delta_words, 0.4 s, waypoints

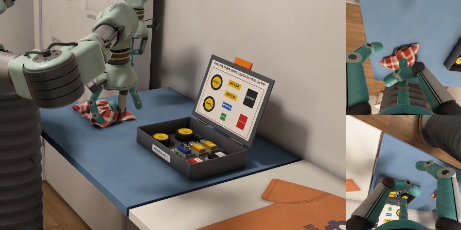R -102 520 1269, 1 100 8, -48 -7 87, 86, tips 0 26 111, 31 18 147, -79 46 143. L -98 544 1827, 0 100 0, 95 0 -31, 42, tips 0 -28 102, 45 -26 147, -6 -3 146. Base. Camera 1494, 2 37 93, 100 -6 0

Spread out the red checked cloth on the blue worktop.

R right 3 down 19 away 138 tipaway 14 ccw 31 tipright 4 open 1t500501492i500500500m500500500 L away 1 close 1t500500499i500500500m500500500 B500500500
